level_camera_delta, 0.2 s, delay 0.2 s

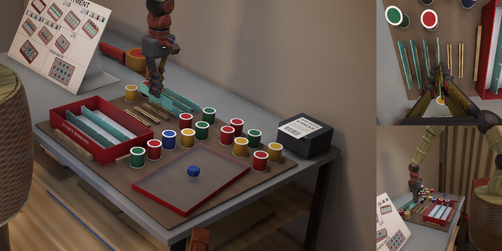R -45 820 1690, 0 100 0, -77 0 -64, 1. Base. Camera 913, 3 49 87, 100 -7 0

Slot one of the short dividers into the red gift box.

R460478481500533501499 B500500500
